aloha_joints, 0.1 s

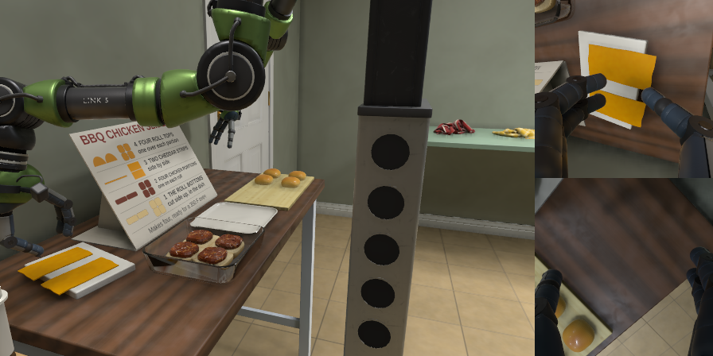R joints 40 42 24 16 -111 -9, 514 -478 140, 19 32 -93, 78 -62 -6, 126, tips 0 -75 146, 12 74 147, -12 74 147. L joints 23 1 88 -15 -79 -124, 435 350 116, -8 -37 -93, 20 90 -38, 36, tips 0 27 146, 12 -26 147, -12 -26 146. Torso joints 845. Base. Camera -138 793 401, 33 -90 -27, -94 -34 0
[0.395, 0.019, 1.538, -0.255, -1.376, -2.160, 0.28, 0.000, 0.027, 0.146, 0.012, -0.026, 0.147, -0.012, -0.026, 0.146, 0.695, 0.741, 0.420, 0.286, -1.938, -0.156, 1.00, 0.000, -0.075, 0.146, 0.012, 0.074, 0.147, -0.012, 0.074, 0.147, 0.845, 0.000, 0.000, 0.000]

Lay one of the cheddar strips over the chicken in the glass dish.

[0.395, 0.037, 1.450, -0.260, -1.308, -2.143, 0.28, 0.000, 0.027, 0.146, 0.012, -0.026, 0.147, -0.012, -0.026, 0.147, 0.694, 0.742, 0.418, 0.286, -1.937, -0.156, 1.00, 0.000, -0.075, 0.146, 0.012, 0.074, 0.147, -0.012, 0.074, 0.147, 0.845, 0.000, 0.000, 0.000]
